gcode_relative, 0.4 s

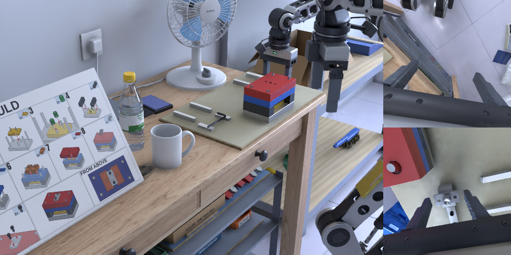R 305 -411 49, 0 0 -100, 76 -65 0, 64. L 339 220 282, 0 0 -100, 0 100 0, 110. Base. Camera 668 1279 754, -5 -89 -46, -100 5 0

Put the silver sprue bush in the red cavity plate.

T1 G91 G1 X0.4 Y-0.2 Z-1.0 A0.0 B0.0 C0.0 S37.6
